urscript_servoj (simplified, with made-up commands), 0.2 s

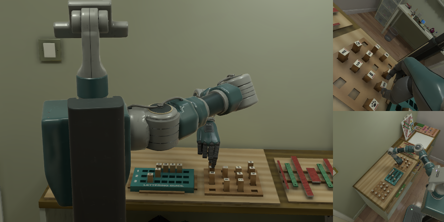R joints 98 55 -121 67 -67 106 13, 465 -418 75, -1 0 -100, -100 9 1, 12, tips 15 28 124, 15 66 126, 6 43 74, -10 41 66, -21 39 60. Torso joints 659. Base. Camera -1240 45 830, 94 -17 -31, -17 -98 0
servoj([1.7101, 0.9607, -2.1091, 1.1750, -1.1770, 1.8511, 0.2293])
rq_move(224)
set_thumb([0.015, 0.028, 0.124])
set_index([0.015, 0.066, 0.126])
set_middle([0.006, 0.043, 0.074])
set_ring([-0.010, 0.041, 0.066])
set_little([-0.021, 0.039, 0.060])
set_torso([0.659])
set_base([0.000, 0.000, 0.0000])

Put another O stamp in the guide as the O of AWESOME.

servoj([1.6693, 0.9481, -2.1085, 1.1576, -1.1795, 1.8174, 0.2206])
rq_move(241)
set_thumb([0.015, 0.032, 0.124])
set_index([0.015, 0.059, 0.125])
set_base([0.000, 0.000, -0.0001])
